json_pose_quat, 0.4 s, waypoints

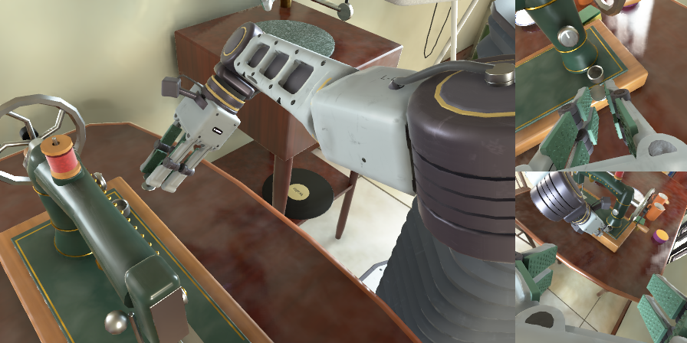R 604 -212 305, 29 68 -67, 93 -36 3, 112. L 689 49 116, 59 35 -72, 51 -86 0, 20. Camera 525 515 558, 2 -74 -68, -100 -6 3
{"right": {"position": [0.604, -0.212, 0.305], "rotation": [0.217, -0.749, -0.525, -0.343], "gripper": 0.112}, "left": {"position": [0.689, 0.049, 0.116], "rotation": [0.099, -0.895, -0.244, -0.359], "gripper": 0.020}}

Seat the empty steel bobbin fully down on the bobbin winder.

{"right": {"position": [0.604, -0.212, 0.306], "rotation": [0.216, -0.748, -0.525, -0.343]}, "left": {"position": [0.698, 0.057, 0.110], "rotation": [0.103, -0.893, -0.249, -0.361], "gripper": 0.014}}
